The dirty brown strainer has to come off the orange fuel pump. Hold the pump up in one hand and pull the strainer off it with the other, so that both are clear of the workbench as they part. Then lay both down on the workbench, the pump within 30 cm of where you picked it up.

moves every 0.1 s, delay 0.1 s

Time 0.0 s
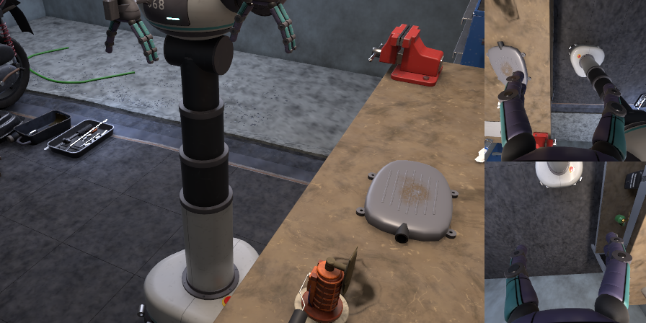C534 R447575450500600500589500454083t500450596i508549597m492549597e419510493 L505562426500600500411500546083t500550596i508451597m492451597e491500477

hold
Rt500504500i500496500m500496500 L500507496497498499500t500496500i500504500m500504500
Rt500507500i500493500m500493500 L501518489492495499500t500495500i500505500m500505500
Rt500510500i500490500m500490500 L501526484488492499500t500495500i500505500m500505500
Rt500511500i500490500m500490500 L502529482486491498500t500496500i500504500m500504500
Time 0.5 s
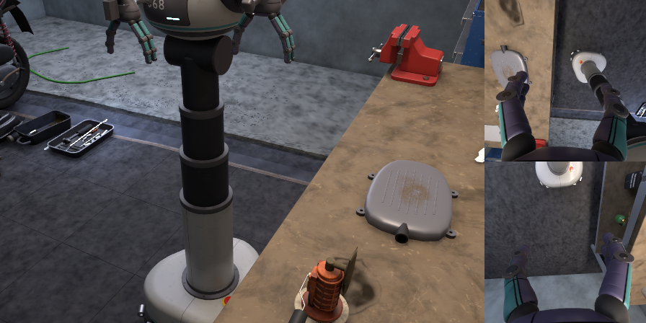C534 R447575450500600500589500454074t500457596i508542597m492542597e419510493 L505569422502599489408506539079t500545596i508456597m492456597e490501474

Rt500509500i500489500m500489500 L502530481485492498500t500496500i500504500m500504500
Rt500507500i500489500m500489500 L503530481485492498500t500498500i500501500m500501500
Rt500505500i500489500m500489500 L505530480484493498500t500487502i500510502m500510502
Rt500505500i500489500m500489500 L507531480484494498500t500501500i500501500m500501500
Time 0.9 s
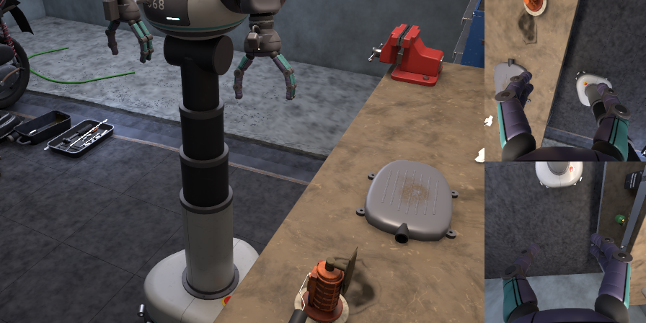C534 R447575450500600500589500454052t500466597i508530597m492530597e419510493 L507582413507594467405516526070t500541597i508459597m492459597e491504465

Rt500506500i500489500m500489500 L508531480484495499500t500497500i500503500m500503500
Rt500507500i500495500m500495500 L509530479483496500500t500485499i500512500m500512500
Rt500508500i500495500m500495500 L510529479482497501500t500502499i500498499m500498499
Rt500508500 L512528479482498502500
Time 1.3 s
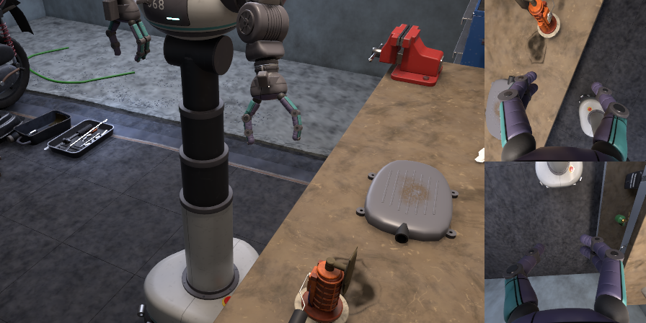C534 R447575450500600500589500454036t500473597i508521597m492521597e419510493 L511596404510584446403521515052t500531597i508468598m492468598e512510450

Rt500504499 L513527478482500503500
Rt500505499 L514527479483501505500
Rt500505499i500495499m500495499 L515526480484502506500
Rt500510498i500491498m500491498 L516524481484502507500e536544493
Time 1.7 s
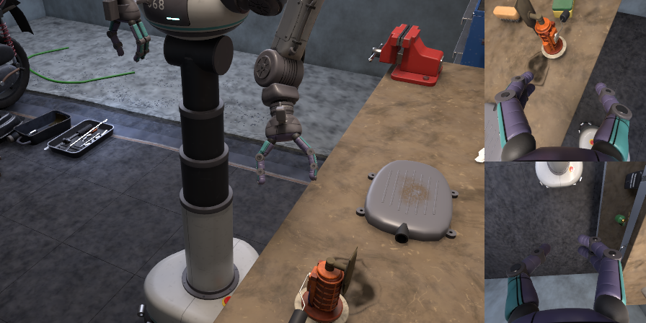C534 R447575450500600500589500454027t500480596i508519597m492519597e419510493 L517608394504568427402518511069t500541596i508460597m492460597e534529440

Rt500501501i500500499m500500499 L517522482485503509500
Ri500502500m500502500 L517521482485504509500
Rt500497501 L517520483486504509500
L518518485487504510500
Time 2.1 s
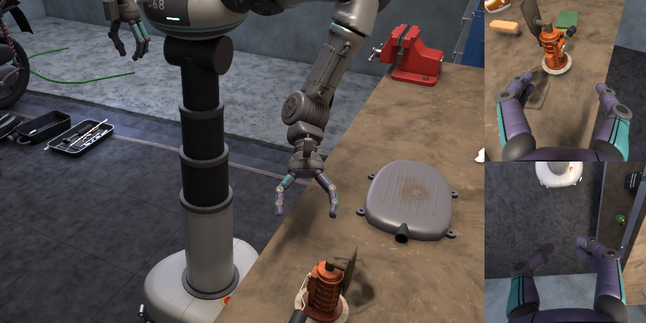C534 R447575450500600500589500454024t500481596i508517596m492517596e419510493 L524617385493549413401507512069t500541596i508460597m492460597e547548442

L518515486489504510500
L516513487490503508500
Ri500501500m500501500 L510509492493502506500
hold
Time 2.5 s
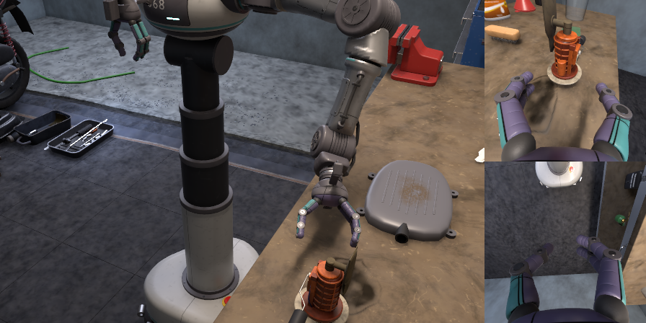C534 R447575450500600500589500454025t500481596i508518597m492518597e419510493 L531623380484535408401497516069t500541596i508460597m492460597e549558443

L500500500
hold
Lt500499500
L499503494t500495500i500504500m500504500
L496508483t500494500i500507500m500507500
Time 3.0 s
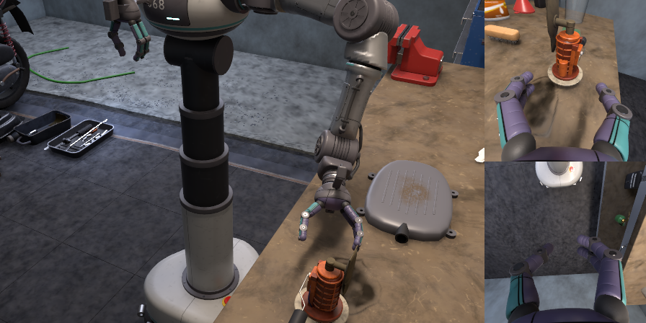C534 R447575450500600500589500454025t500481596i508518597m492518597e419510493 L531623380483534408401496517069t500540596i508460597m492460597e548559442

L494511476t500496500i500505500m500505500
L494512473t500498500i500505500m500505500
L495511475500499500500t500499500i500505500m500505500
L496509478t500499500
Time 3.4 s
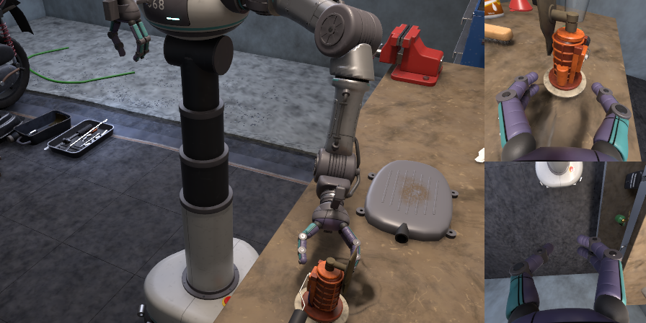C534 R447575450500600500589500454025t500481596i508518597m492518597e419510493 L529628369483534408401496517058t500536596i508466597m492466597e537566436

L496507482t500498500
L496505485t500496500
L498503490t500496500
Lt500496500i500505500m500505500
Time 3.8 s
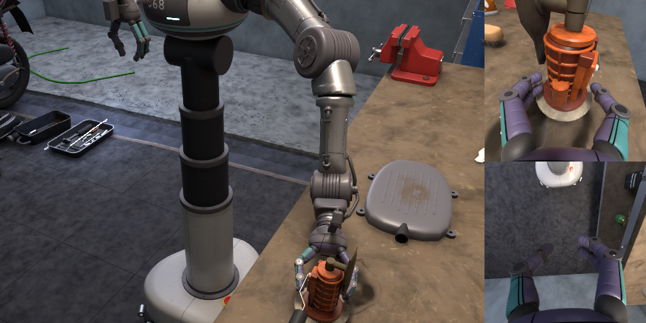C534 R447575450500600500589500454025t500481596i508518597m492518597e419510493 L527631361484534407401496516052t500533596i508470597m492470597e531572434

Lt500488499i500511499m500511499
Lt500499500i500499500m500499500
Lt500502500i500501500m500501500
Lt500502500i500501500m500501500
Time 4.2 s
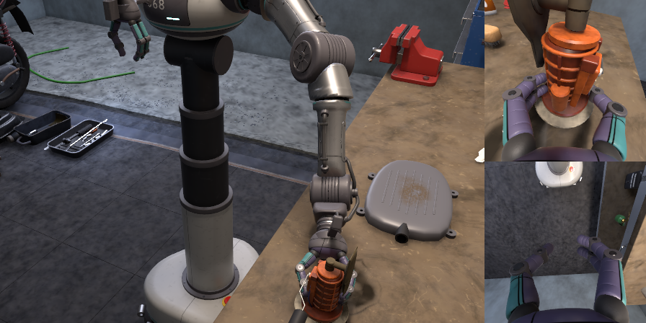C534 R447575450500600500589500454025t500481596i508518597m492518597e419510493 L527631361484534407401496516040t500526596i508475597m492475597e531572435

Lt500496500i500505500m500505500
Lt500495500i500505500m500505500
Lt500495500i500505500m500505500
Lt500495500i500505500m500505500
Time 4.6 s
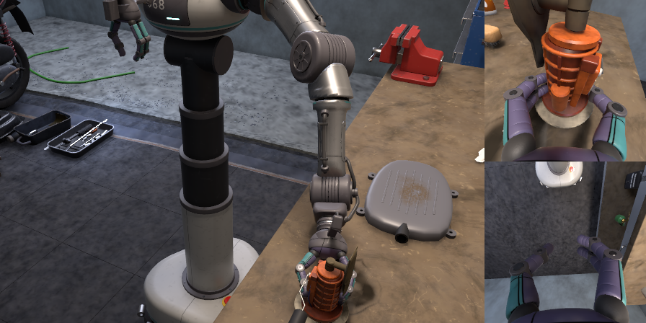C534 R447575450500600500589500454025t500481596i508518597m492518597e419510493 L527631361484534407401496516036t500525596i508478597m492478597e531572435

Lt500495500i500505500m500505500
Lt500495500i500505500m500500501
Lt500490497i500507498m500508498
Lt500474489i500520493m500521493
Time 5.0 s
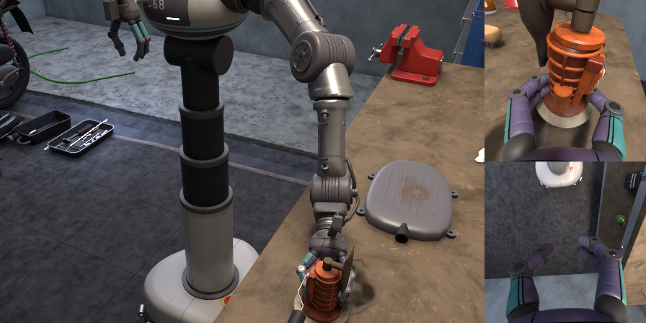C534 R447575450500600500589500454025t500481596i508518597m492518597e419510493 L527631361484534407401496516031t500522596i508480597m492479597e531572435

Lt500464476i500530484m500531484
R502500496498500498500 L499493501500500499500t500464475i500532483m500532483
R505502488495500496500 L497483503499500497500t500464474i500533482m500533482
R508503481493500494500 L492476506498500493500
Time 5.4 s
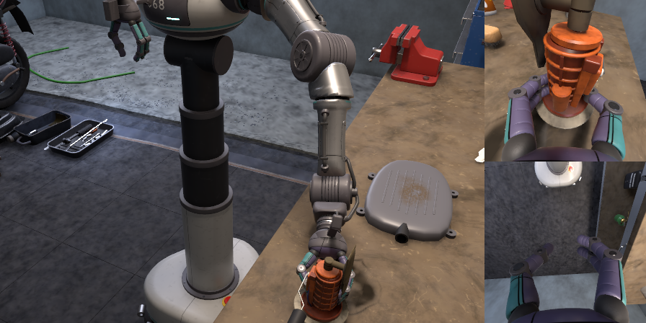C534 R448575448502600498589497454025t500481596i508518597m492518597e419511492 L527629361484534407401497516028t500520595i508481596m492481596e532568434

R510504476492500493500 L486474511497500488500
R511505474491500492500 L478477518496499485500
R511505473490500491500 L472480524495499484500
R511505473490501491500 L467484528496499484500
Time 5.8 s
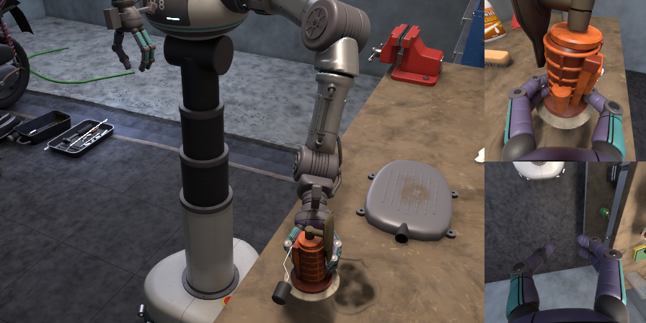C534 R453577437513598485587481455025t500481596i508518597m492518597e420516487 L519619367491532406402516514027t500520595i508481596m492481596e534556433

R511505473490501492500 L463488531496499485500
R511505473490502492500 L462492532496500486500
R511505473490502491500 L462495532497500487500
R510504475490502492500 L461497532497500489500
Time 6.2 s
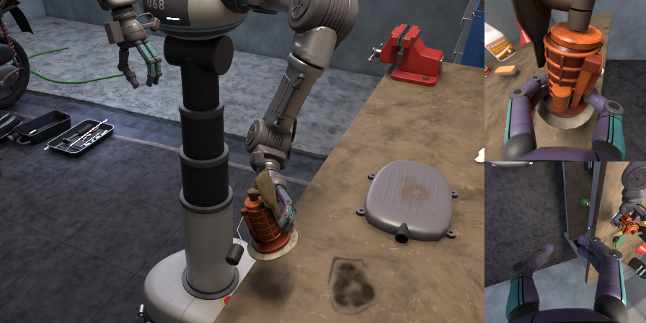C534 R458580424525592470583464457025t500481596i508518597m492518597e421522482 L503614381499528404408538512027t500520595i508481596m492481596e524552430

R509504477491503493500 L461499532497500490500
R509504479492503493500 L463500531498499491500
R508504482493502494500 L466501529498499492500
R506503484494502495500 L470501525498500493500
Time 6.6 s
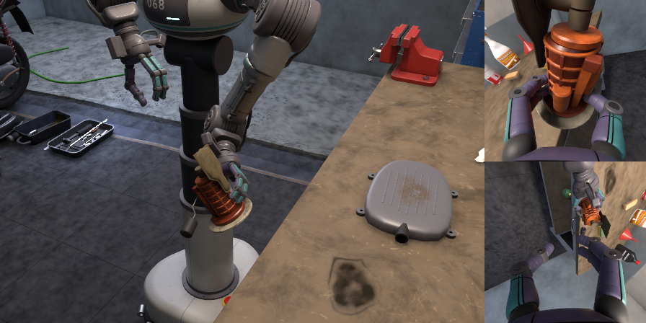C534 R462582414534584458576449460025t500481596i508518597m492518597e422528478 L487614395504524403415552510027t500520595i508481596m492481596e509555428

R506502486495502495500 L474501522498500494500
R505502491496501497500 L482501515
L492500506
R500499500 L499499501500500500500
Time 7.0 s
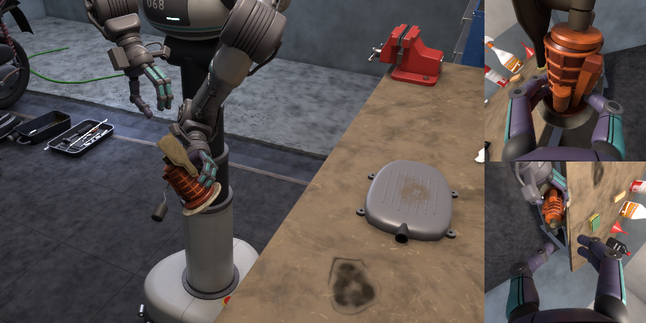C534 R464583409537579452572443462025t500481596i508518597m492518597e424532476 L477615403506522403419558508027t500520595i508481596m492481596e501559429

hold
hold
hold
R503509494501499499500t500502500i500498500m500498500
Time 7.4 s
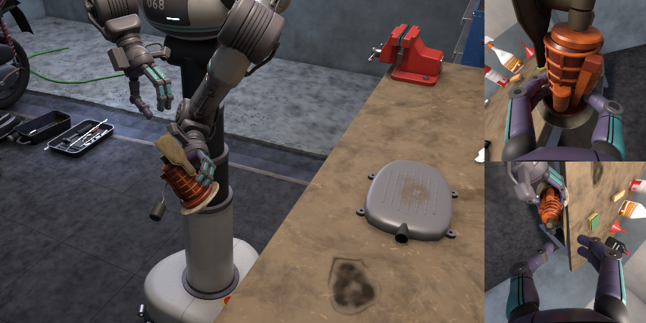C534 R464582409537579452572443462025t500481596i508518597m492518597e423531476 L477615403506522403419558509027t500520595i508481596m492481596e501558429

R506518489t500505500i500496500m500496500
R508520488500499499500i500496500m500496500
R508518489500499499500t500504499
R507515491500499499500t500515494i500489497m500489497
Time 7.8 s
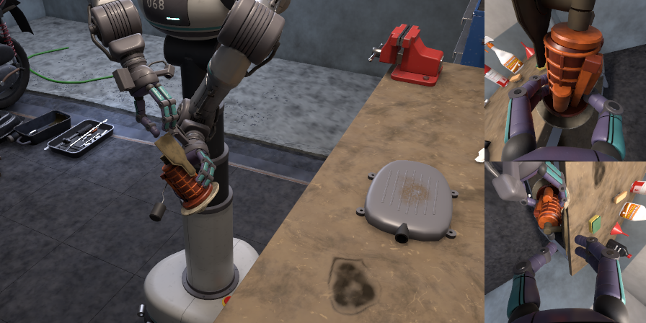C534 R467591404540579453572442463017t500486596i508515597m492515597e428542472 L477615403506522403419558509027t500520595i508481596m492481596e501558429

R506512493t500501500i500498500m500498500e508522496
Rt500507497i500494498m500494498e502513498
R501502500t500492503i500503502m500503502
Rt500494502i500503501m500503501
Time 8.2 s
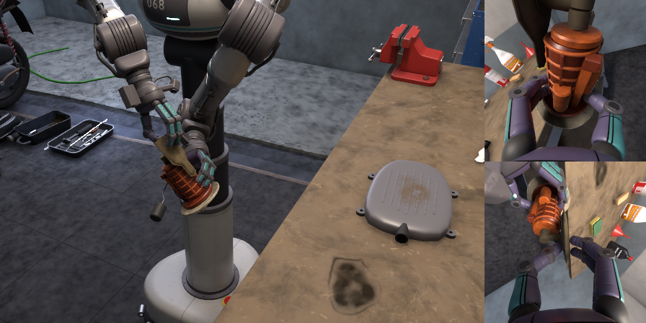C534 R469594402540579453572441463007t500491594i508510595m492510595e429548471 L477615402506522403419558509027t500520595i508481596m492481596e501558429

hold
R500499500t500500501i500499500m500499500
Rt500505500i500495500m500495500
Ri500495500m500495500
Rt500506500i500495500m500495500
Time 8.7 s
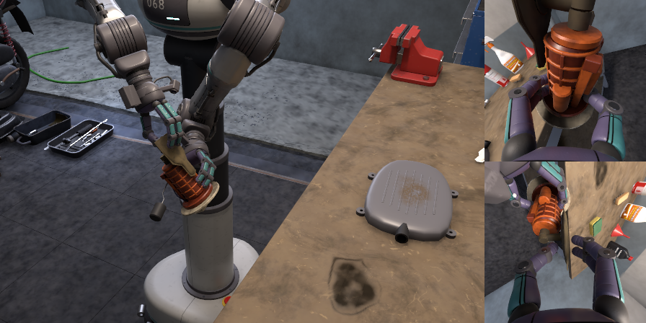C534 R469594402540579453572441463010t500489596i508510597m492510597e429548471 L477615403506522403419558509027t500520595i508481596m492481596e501558429

Rt500505500i500495500m500495500
Ri500499500m500497500
Rt500515491i500488494m500488494
Rt500527479i500478486m500478486
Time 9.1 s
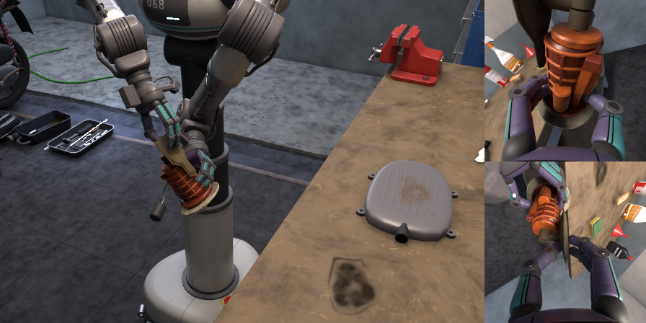C534 R469594402540579453572441463004t500492597i508508597m492508597e429548471 L477615403506522403419558509027t500520595i508481596m492481596e501558429

Rt500532466i500471477m500471477
R499498501t500531468i500472479
R497496501i500471478m500471478
R496493501i500471479
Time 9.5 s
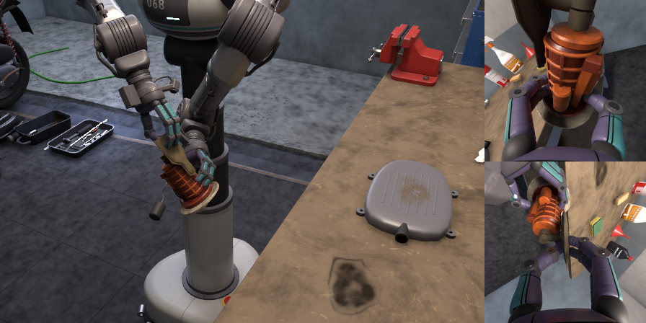C534 R469594402540579453572441463001t500494595i508507596m492507596e429548471 L477614403505522403419558508027t500520595i508481596m492481596e501558429

R494491501
R492489502
R490486502t500530471i500471478
R488484503t500529472i500469476m500470477
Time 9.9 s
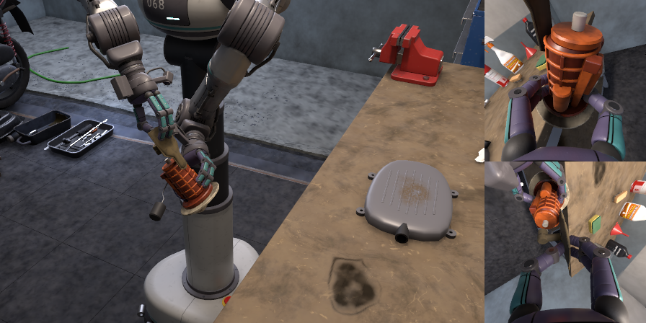C534 R465589402540579453572441463001t500496594i508508597m492508597e426544472 L477615403506522403419558509027t500520595i508481596m492481596e501558429

R489485503
R491487502
R493490502
Rt500528474m500469476
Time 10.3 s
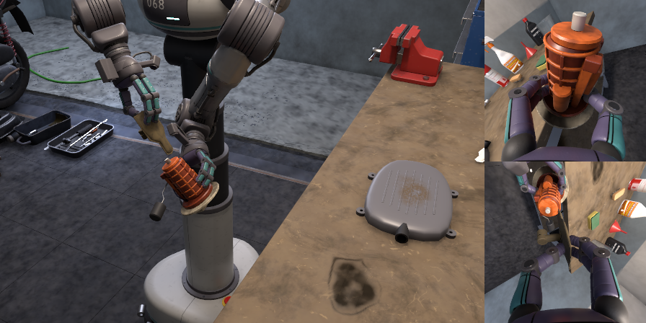C534 R461583403540579453572441463001t500496594i508508597m492508597e422540473 L477615403506522403419558509027t500520595i508481596m492481596e501558429

hold
hold
L512501487500500503500
L525502473501501507500
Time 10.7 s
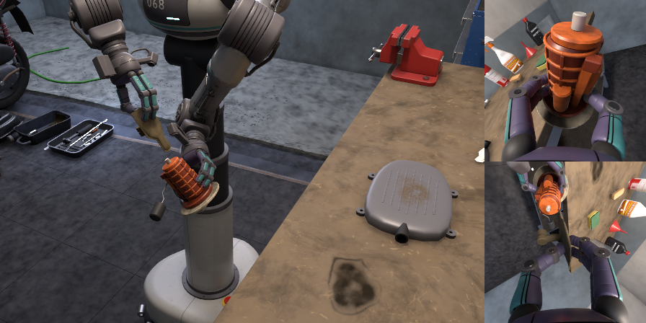C534 R461583403540579453572441463001t500496594i508508597m492508597e422539473 L479615400505522403418557509027t500520595i508481596m492481596e503558429

L533503465503502511500
R501501501501500500500 L536503462504502514500
R503509504503500497500 L537503462504502515500
R506519507505501495500 L536504462504502516500
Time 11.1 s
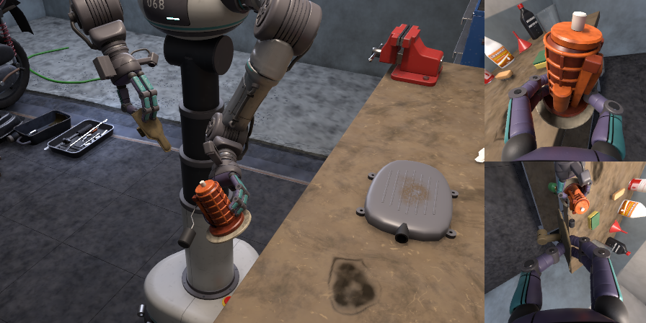C534 R462585404542579455571441462001t500496594i508508597m492508597e421540473 L494617384497527404409539514027t500520595i508481596m492481596e519555429

R509527509507501493500 L535506462504502517500t500464476
R511531511508501492500 L534508464504502517500
R512532512509501491500t500528475i500469475m500469475 L529509469504502516500
R512533512509501491500 L524510475504502515500
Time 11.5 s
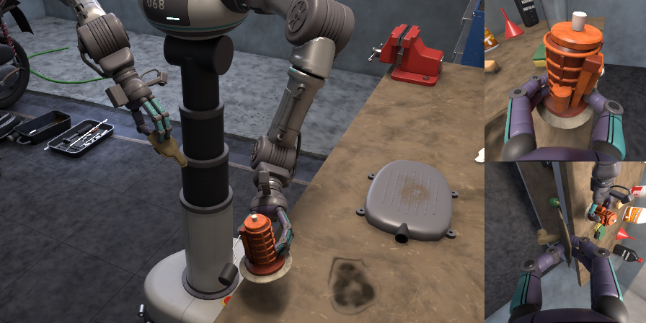C534 R466598408550578464563438453001t500496594i508508597m492508597e421548472 L509621368487531406403514518027t500520595i508481596m492481596e529559432

R511531512509501492500 L518510481504502514500
R510528511508501492500 L514511486503501512500
R509526510507501493500 L511512490502501508500
R508523508506501494500 L507514493501501505500
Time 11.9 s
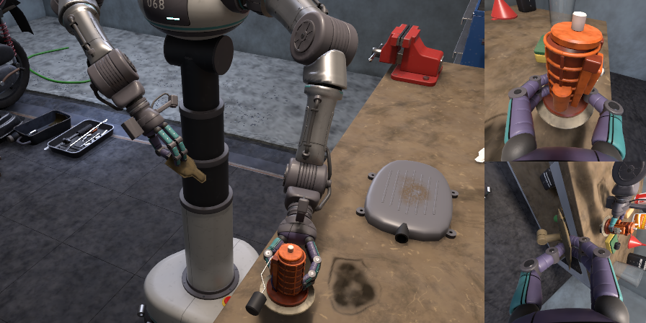C534 R471611413559576472555437444001t500496594i508508597m492508597e422559471 L516626361479533408402496521027t500520595i508481596m492481596e530567433

R507520507505501495500 L504513496
R506516506504501496500 L502511498
R503509504503501498500t500527476i500469474m500469474 L501507499
R501503502501500499500
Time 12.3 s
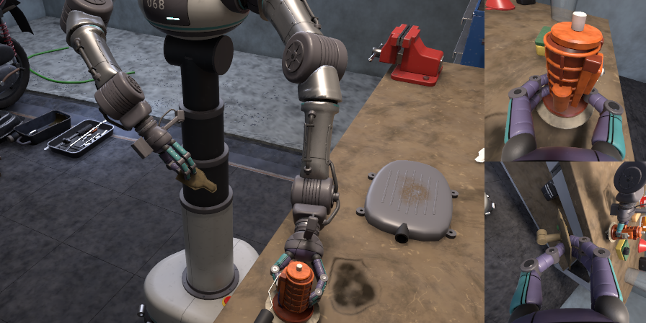C534 R474618416563574477550438440001t500496594i508508597m492508597e423565472 L517631359478532408402494521027t500520595i508481596m492481596e527573434

hold
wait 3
Lt500479491i500519493m500519493
L500500501t500499500i500501500m500501500
Rt500527477m500469473 Lt500501500i500499500m500499500
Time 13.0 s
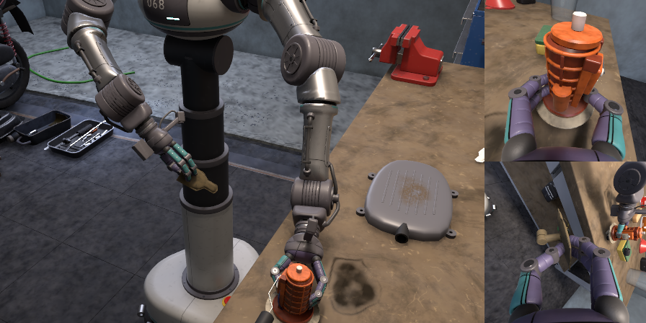C534 R474618416563574477550438440001t500495594i508508597m492507597e423565472 L517631359478532408402494521028t500520595i508481596m492481597e527574434

hold
Lt500500499i500499500m500499500
Lt500500499
Lt500504500i500495500m500495500
L500499502t500507501i500493500m500494500
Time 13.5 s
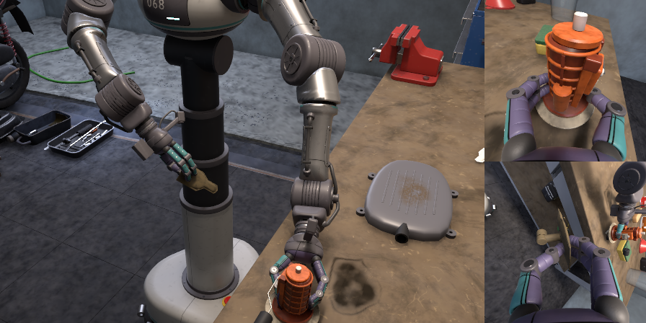C534 R474618416563574477550438440001t500495594i508508597m492507597e423565472 L517631359478532408402494521034t500523595i508479597m492478597e527574434

L502496509t500506501i500494500
L504493517t500503501
L504490524498502498500
L503488528497505496500t500499500
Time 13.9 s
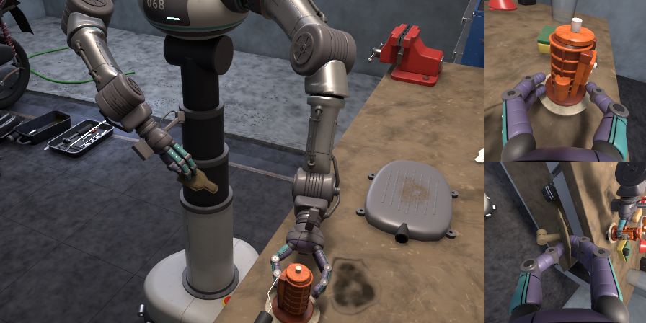C534 R474618416563574477550438440001t500495594i508508597m492507597e423565472 L518628366478532408403496522044t500529596i508473597m492473597e533567434

Rt500527478i500469473 L501489527494508494500
L499491525492511491500
L498492524491512490500
L497492526491512490500
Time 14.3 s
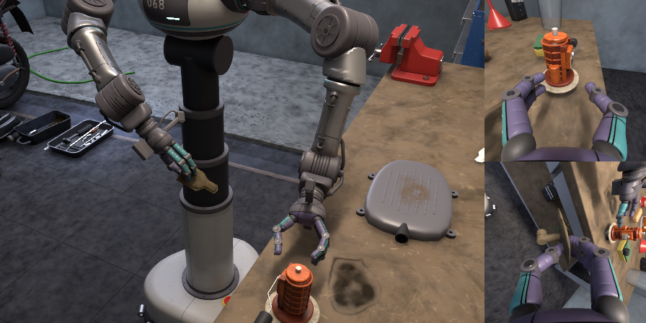C534 R474618416563574477550438440001t500495594i508507597m492507597e423565472 L518624378468525409407511536044t500528596i508473597m492473597e541562437

L494492528492512490500
L492493531492512490500
L490494534491512490500
L488494537491512490500
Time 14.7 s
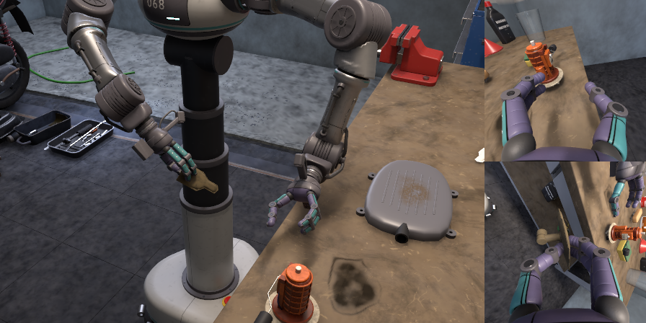C534 R474618416563574477550438440001t500495595i508507596m492507597e423565472 L514621391455520413418530549044t500528596i508473597m492473597e546560441

L485495540492512491500
L482497543492512491500
L480498545492512491500e504505504
L479498545492511491500
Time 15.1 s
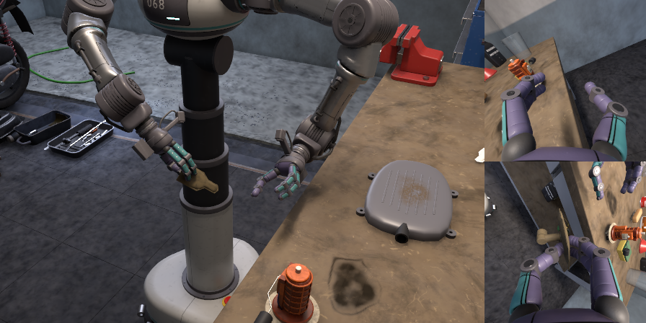C534 R474618416563574477550438440001t500495595i508507596m492507597e423565472 L506620410442517420434548558044t500528596i508473597m492473597e549560443

L479499543493509492500
L480501539494508493500
L482501534495507494500
L485501528496506496500
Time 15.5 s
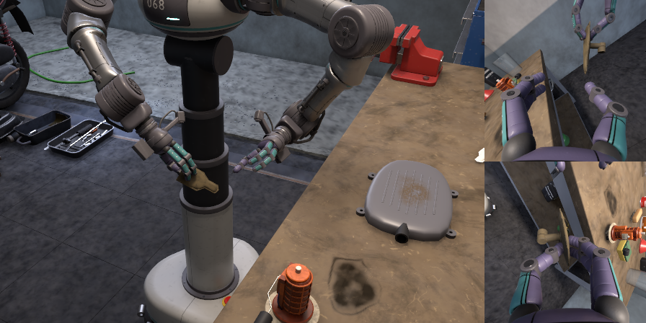C534 R474618416563574477550438440001t500494595i508507596m492507596e423565472 L497620428435516426447560560044t500528596i508473597m492473597e546564441

L491501516
L497500505
hold
hold
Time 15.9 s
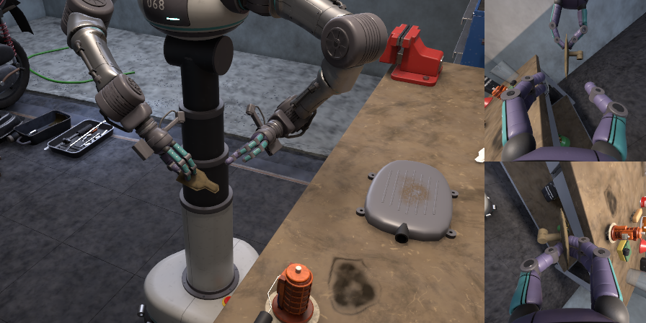C534 R474618416563574477550438440001t500494595i508507596m492507596e423565472 L495620432433516428450562560044t500528596i508473597m492473597e544566440

L492502493501499500500t500497500i500503500m500503500
Rt500529476i500470474m500470473 L484504485502497500500t500493500i500507500m500507500
L482504482502496501500t500490500i500510500m500510500
L482504483502496501500t500493500i500506500m500506500
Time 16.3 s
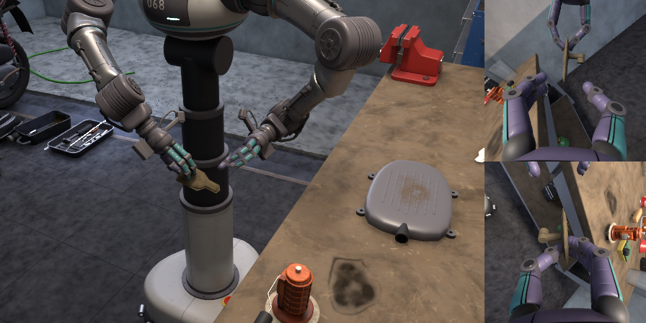C534 R474618416563574477550438440001t500494595i508506596m492506596e423565472 L490621426435517426447560560033t500523596i508478597m492478597e540567438

L484504484502496501500t500488497i500509498m500509498
L486503485t500499500i500501500m500501500
Rt500530474i500471476m500471475 L489502488501499500500t500497500i500503500m500503500
L492502491t500491498i500507499m500507499
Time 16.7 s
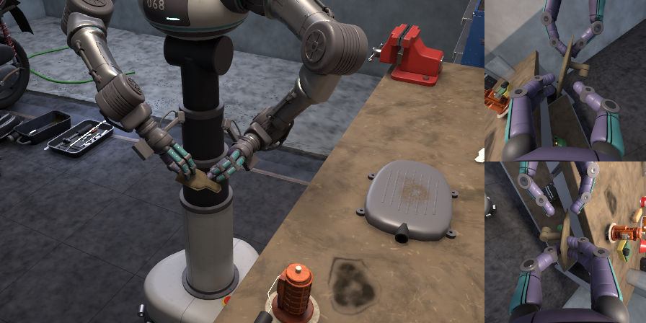C534 R474618416563574477550438440001t500493596i508505595m492505595e423565472 L484623420438518424444558559022t500516596i508483596m492483596e534568435

L496501495t500477488i500518493m500518493
Rt500531473i500472477m500472477 Lt500501500i500501500m500501500
Lt500508503
R500499500 Lt500514506i500492504m500496502
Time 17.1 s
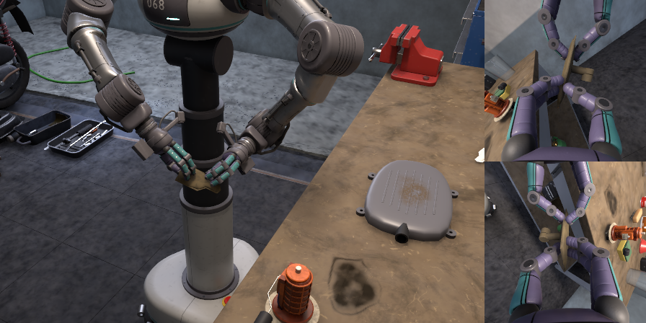C534 R474618416563574477550438440001t500493596i508505595m492505595e423565472 L483623418438518424444558559010t500509594i508490595m492487596e534568435

L499500500t500504503i500499502
Lt500497501i500504501
Lt500494500i500506500
Lt500493500i500506500
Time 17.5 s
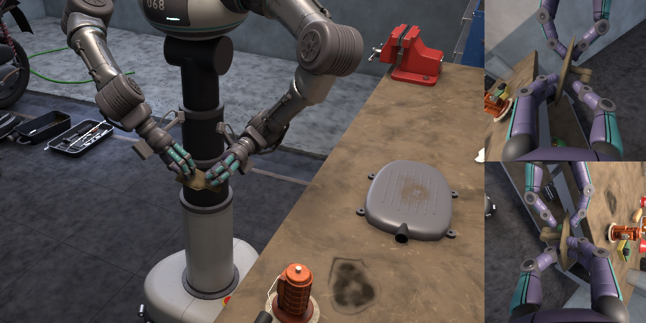C534 R474618416563574477550438440001t500493596i508505595m492505595e423565472 L482623418438518424444558559014t500512597i508489597m492485597e533568435

Lt500494499i500501499
Rt500532472i500473478 Lt500494500
Lt500494500
Lt500496498i500506498m500504499
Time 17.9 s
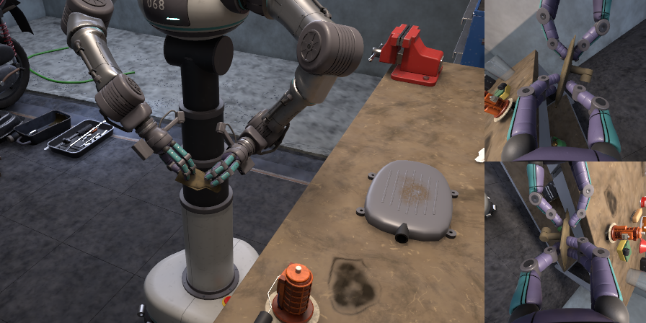C534 R474618416563574477550438440001t500493596i508505595m492505595e423565472 L482623418438518424444558559007t500505597i508489597m492485597e533568435

Lt500493496i500511497m500508498
Lt500491493i500513495m500510496
Li500512496m500508497
Lt500490494
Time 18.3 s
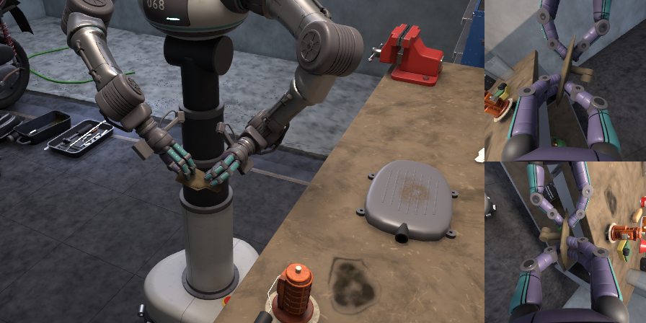C534 R474618416563574477550438440001t500493596i508505595m492505595e423565472 L482623418438518424444558559004t500504595i508491597m492488596e533568435

hold
Li500512496m500507498
Lt500489494
Rt500527480i500478485m500478484 Li500512495
R499499500t500510495i500492496m500491496 Li500513495m500508498
Rt500499500i500500501m500500501 Lt500488494i500513494m500508497
Ri500501500m500501500
Lt500487493i500513494m500508497
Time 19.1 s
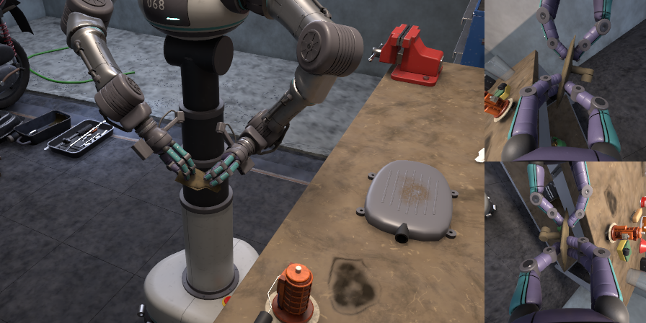C534 R473618416563574477550438440005t500490596i508507596m492506596e423565472 L482623418438518424444558559003t500505595i508491597m492489596e533568435

R500499501t500500499i500500499m500501499
Rt500498499i500502499m500503499 Li500513494
Rt500493499i500507500m500507500
R499498500t500489499i500511501m500511501 L501500500
